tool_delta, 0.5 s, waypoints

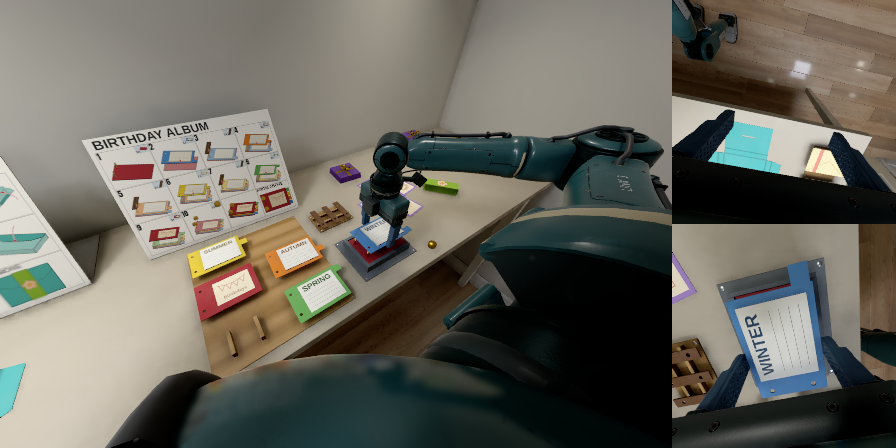R 105 406 396, 0 100 -1, 55 -1 -84, 85. L -553 235 -277, 0 100 0, -84 0 -54, 110. Base. Head -33 44. Camera 471, 0 70 72, 100 0 0

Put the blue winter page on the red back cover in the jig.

R499500507500500500498 L500500500 B500500500
